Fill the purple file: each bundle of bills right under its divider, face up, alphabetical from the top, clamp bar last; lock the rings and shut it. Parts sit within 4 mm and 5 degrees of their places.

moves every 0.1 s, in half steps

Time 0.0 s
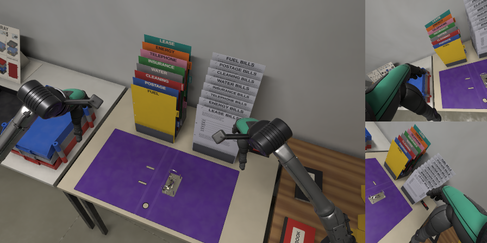C551 R542663357501600500499500600096t515488623i521606624m504606625r487607622l472604602e593664284 L436652371500600500500500400096t515512623i521394624m504394625r487393622l472396602e385652299

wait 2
Li501500500r500511501l500502501
Li502500500m501500500r500542494l502524507
Li502500500m502500500r502564467l506554496
Lr503552448l507561468
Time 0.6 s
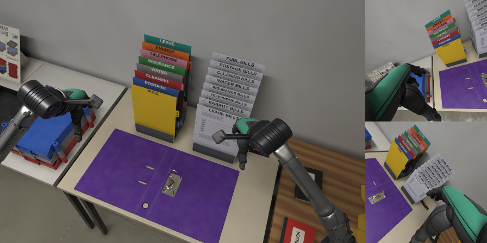C551 R542663357500600500499500600096t515488623i521606624m504606625r487607622l472604602e593664284 L436652371500600500500500400096t515512623i523395624m505394625r488436614l474422609e385652299

Lr502523455l504538454
Lr501503476l502512463
Ll500500483
Lr500500497
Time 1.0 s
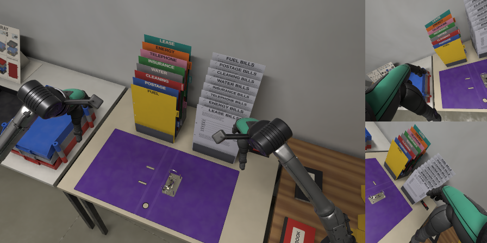C551 R542663357500600500499500600096t515488623i521606624m504606625r487607622l472604602e593664284 L436652371500600500500500400096t515512623i523394624m506394625r490460568l478461562e385652299

Lr500500498
Ri501500500r500489501l500498501
Ri502500500m501500500r500458494l502476507
Rm502500500r502436467l506446496
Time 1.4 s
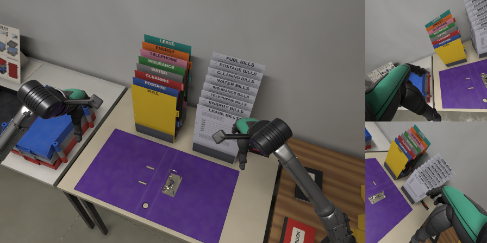C551 R542663357500600500499500600096t515488623i522605624m504606625r487578620l473590608e593664284 L436652371500600500500500400096t515512623i523394624m506394625r490460566l478461560e385652299

Rm502500500r503448447l507439468
Ri501500500r502476456l504462454
Rl502488463
Rl500500483
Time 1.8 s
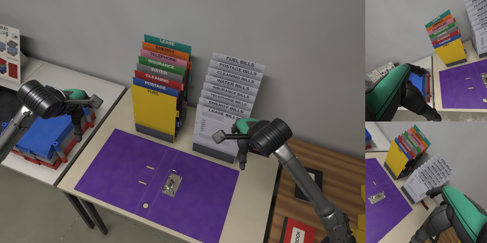C551 R542663357501600500499500600096t515488623i524605624m506606625r490539571l478539563e593664284 L436652371500600500500500400096t515512623i523394624m506394625r490460566l478461560e385652299

Rr500501495l501500494
R500506500r500501496e499522518 L500506500e506532525
R500518502e492554542 L502518502e519578560
R501528504e488574554 L501528506e536606578
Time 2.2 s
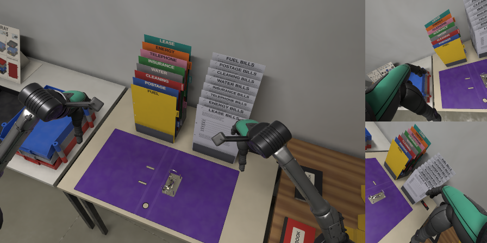C551 R542665357500600500499500600096t515488623i524605624m506606625r490540567l479539560e592669287 L436655371500600500500500400096t515512623i523394624m506394625r490460566l478461560e386659304

R501520504e485564549 L499522504e542590566
Re487536532 Le532550540
R499494494 L499492492
hold
